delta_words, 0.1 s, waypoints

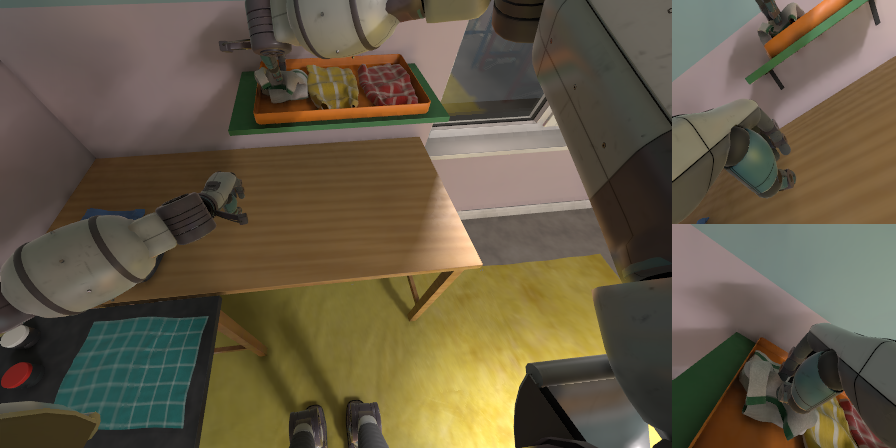R -171 341 784, -4 93 36, -9 -36 93, 1, tips 20 50 152, 29 71 154, 6 72 155. L -292 570 487, -3 94 34, 9 35 -93, 25, tips 21 -35 153, 30 -81 154, 6 -81 154. Base. Head -6 54. Camera 750, 0 81 58, 100 0 0

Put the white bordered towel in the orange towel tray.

R right 1 down 15 near 10 tipnear 4 tipright 1 close 1t505525490i500482492m501489495 L near 1 tipaway 0 close 1t500500500m500500500 B500500500 E500500
